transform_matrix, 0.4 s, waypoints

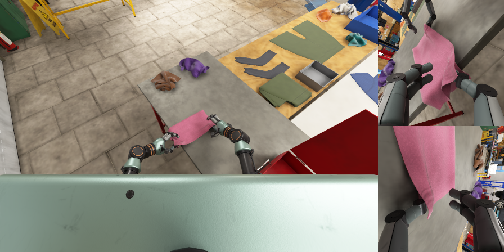R 517 -133 898, 68 43 -59, 50 32 81, 29, tips 0 -24 145, 12 22 147, -12 23 146. L 402 75 892, 50 -70 -50, -70 0 -71, 30, tips 0 24 146, 12 -23 147, -12 -23 147. Base. Head 0 63. Camera 116 0 1637, 45 0 -89, 0 -100 0
right matrix: -0.535 0.497 0.683 0.517 0.845 0.315 0.433 -0.133 0.000 0.808 -0.589 0.898; gripper: 0.029; thumb: 0.000 -0.024 0.145; index: 0.012 0.022 0.147; middle: -0.012 0.023 0.146
left matrix: -0.501 -0.705 0.502 0.402 -0.710 0.004 -0.704 0.075 0.494 -0.710 -0.503 0.892; gripper: 0.030; thumb: 0.000 0.024 0.146; index: 0.012 -0.023 0.147; middle: -0.012 -0.023 0.147
base: 0.000 0.000 0.000
head: 0.001 1.101

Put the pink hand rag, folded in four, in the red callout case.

right matrix: -0.536 0.497 0.683 0.494 0.844 0.315 0.433 -0.156 0.000 0.809 -0.588 0.909; gripper: 0.030; index: 0.012 0.023 0.147
left matrix: -0.502 -0.704 0.503 0.375 -0.710 0.004 -0.704 0.088 0.494 -0.710 -0.502 0.897; thumb: 0.000 0.025 0.145; index: 0.012 -0.023 0.146
head: -0.001 1.100
